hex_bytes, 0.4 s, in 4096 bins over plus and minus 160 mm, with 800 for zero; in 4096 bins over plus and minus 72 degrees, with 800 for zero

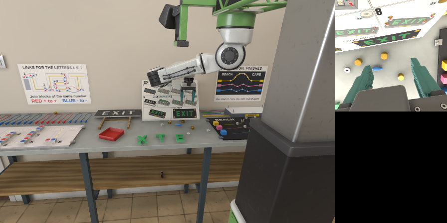R 146 376 1217, 0 100 0, 99 0 11, 70. Base. Camera 537, 1 36 93, 100 -2 0

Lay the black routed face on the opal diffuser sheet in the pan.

7F734884F800800800416800800800
